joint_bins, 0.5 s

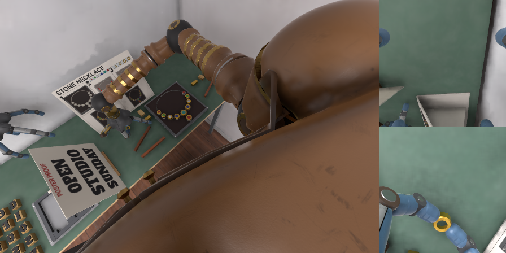R joints 17 78 -113 98 73 -69 108, 571 55 18, 0 0 -100, 94 -35 0, 19, tips 0 -19 161, 131 0 170, 0 19 161, -130 0 170. L joints 60 72 -84 84 82 -88 -111, 738 418 166, 2 -21 -98, 68 72 -14, 190, tips 0 105 179, 105 0 179, 0 -105 179, -105 0 179. Torso joints 450. Base. Camera 86 -33 810, 31 -25 -92, -61 -79 0

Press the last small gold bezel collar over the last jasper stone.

164 147 133 163 138 120 140 5 128 129 127 123 128 130 128 127 128 134 128 132 128 128 128 128 128 128 128 248 128 128 128 128 128 128 128 128 128 128 128 128 128 128 128 128
